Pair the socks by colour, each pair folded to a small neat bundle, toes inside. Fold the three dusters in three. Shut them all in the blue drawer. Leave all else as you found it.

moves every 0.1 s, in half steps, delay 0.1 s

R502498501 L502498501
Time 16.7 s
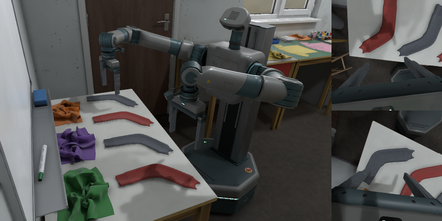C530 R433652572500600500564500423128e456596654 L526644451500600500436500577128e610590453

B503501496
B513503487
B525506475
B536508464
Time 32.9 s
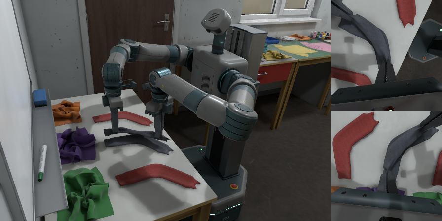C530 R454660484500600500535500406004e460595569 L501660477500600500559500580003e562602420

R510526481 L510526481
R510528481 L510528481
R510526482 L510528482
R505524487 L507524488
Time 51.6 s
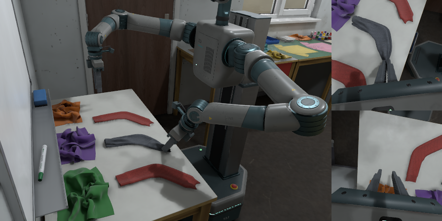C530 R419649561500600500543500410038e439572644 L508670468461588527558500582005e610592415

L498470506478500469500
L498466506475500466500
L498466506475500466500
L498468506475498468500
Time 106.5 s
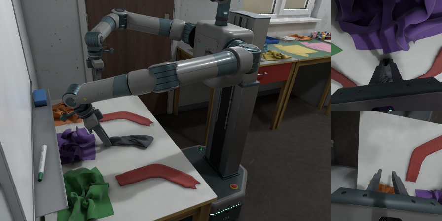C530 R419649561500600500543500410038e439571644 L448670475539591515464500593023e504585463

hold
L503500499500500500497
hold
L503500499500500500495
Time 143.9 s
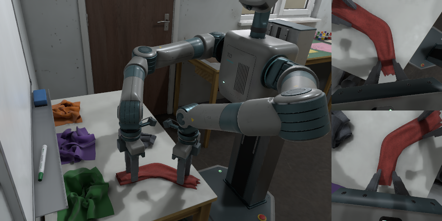C530 R478667426500600500546500411041e484585510 L525668425500600501548499588044e576563369

R498426519500502500500 L504458502499500502507
R497430532500506500500 L506468501503500508500
R495434548500514500495 L512482497507500514508
R493440569500524500500 L517488492512500523500
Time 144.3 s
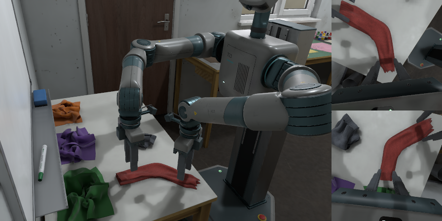C530 R477657430500600500544500410036e481578515 L526663425497600502548500588059e581561367

R493442588500534500500 L522492490515500530507
R494448602500540500500 L524492489518500534500
R498456608501542498500 L525494491518500534508
R500466607501544498500e465468594 L521494492517500531500
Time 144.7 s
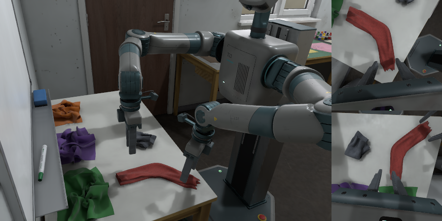C530 R476648444499600500525500403036e473571530 L529662423480597511548500588074e600567360

R503476599501542498500e471472590 L515496495513500525500
R508484593501540498500 L510498498510500517500
R513490588501538498500 L506498501508500512500
R518494586501538498500 L504500502505500509500
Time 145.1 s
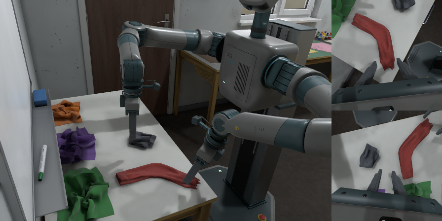C530 R476645459499600500503500400036e469567544 L531662422469594517548500588074e613572358

R523496584501536498496 L504500502503500508500
R528494582501536498500 L504500502503500508500
R531494581500536500500 L504500502504500506500
R533496581500538500500 L504502502504500506500
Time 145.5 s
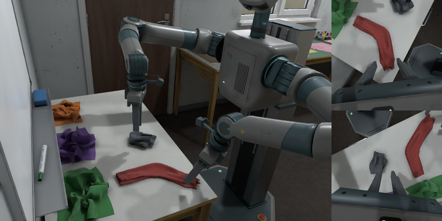C530 R480645472500600500483500402032e466565556 L531662422465592519548500587074e617574357

R535496580501538498494 L502502501
R536498578501536498500e496488559 L502502501502500505500
R537496577501536498500e498486560
R539498573501536498500e500486556 L502502501502500505500
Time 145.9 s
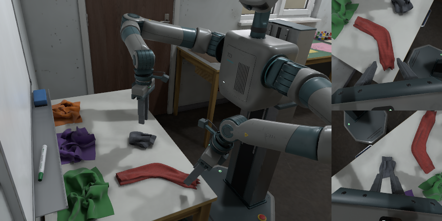C530 R486644484500600500463499407026e466563566 L532663421463591521548500587074e620575357

R537498570501536498500
R537498566501534498500 L501502503502500505500e511518500
R538498564500534500500 Le509518499
R539500562500536500500 L501502503502500505500
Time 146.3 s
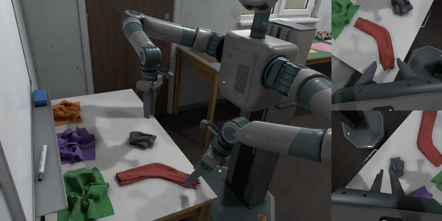C530 R491644495500600499446499416026e466561575 L532663421461589522549500587074e622577357

R541504561500536500500 L501502503502500505500
R541506561501538498500 L501502503504500506500
R543508557501536498500
R542508555501536498500 L501502503502498505500
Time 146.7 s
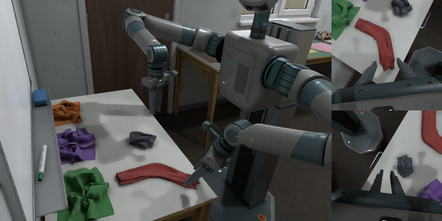C530 R498645504500600499430499429026e466561581 L532664422458588523549500587074e624579357

R536508548501532498500
R531506539500526500500 L501500503503500503500
R522504529500518500500 L502500501501500503500
hold
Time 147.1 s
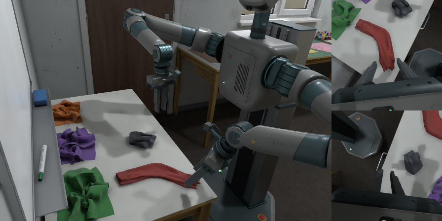C530 R503646510500600499420499441026e467561585 L532664422457587524548500588074e626580357

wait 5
R502500501
hold
hold
L500506504
L500514504
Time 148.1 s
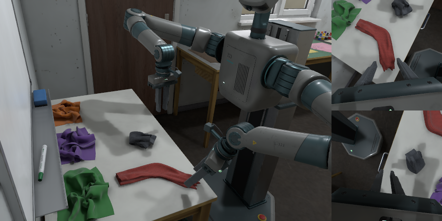C530 R503647511500600500418500442026e467561586 L532664421456587524548500588074e626580357

L500524504
L502528505
L503526503
L503522503
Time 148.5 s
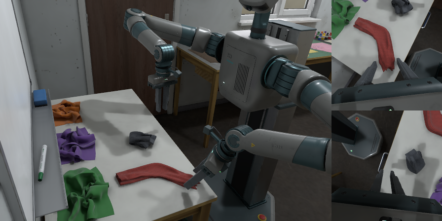C530 R503647511500600500418500442026e467561586 L532668422456587524548500588074e625582357

L501514503
hold
hold
L501502503500500500489
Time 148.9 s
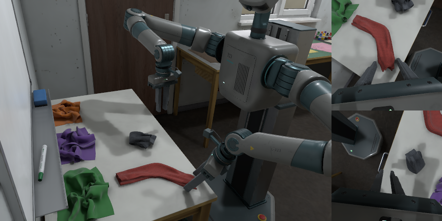C530 R503647511500600500418500442026e467561586 L532670422456587524548500588074e624583357

hold
hold
hold
L501502503500500500489
hold
